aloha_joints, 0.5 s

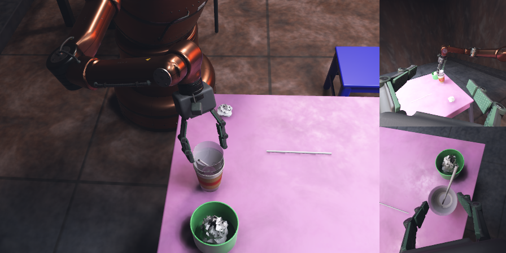R joints 79 74 -32 87 -111 91 41, 804 -373 670, 36 -9 -93, -25 -97 0, 87. L joints 43 44 27 133 -78 69 -37, 539 127 899, 38 -92 -7, -86 -33 -39, 138. Torso joints 37. Camera 1327 -770 1543, -54 36 -76, 63 77 -8
[0.749, 0.766, 0.469, 2.325, -1.356, 1.198, -0.647, 1.00, 1.371, 1.288, -0.553, 1.525, -1.946, 1.595, 0.711, 0.63, 0.037]

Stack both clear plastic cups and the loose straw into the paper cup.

[0.748, 0.766, 0.469, 2.325, -1.356, 1.198, -0.648, 1.00, 1.393, 1.277, -0.557, 1.519, -1.943, 1.609, 0.696, 0.71, 0.037]
